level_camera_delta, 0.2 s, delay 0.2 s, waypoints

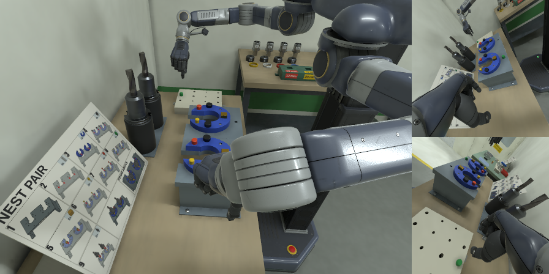R -89 468 1035, 0 100 -1, -12 -1 -99, 27, tips 15 18 125, 15 76 125, 6 44 74, -10 40 66, -22 39 59. L 47 365 259, 0 100 0, 29 0 -96, 34, tips 15 -13 124, 15 -80 125, 6 -44 74, -10 -40 66, -21 -39 59. Base. Camera 656, 2 64 77, 100 -3 0

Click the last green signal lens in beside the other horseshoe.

R480579546501499500501t500500500m500500499r500500499l501500499 L499501500500501499499t500500500i500500500m500500499r500500499l500500499 B500500500
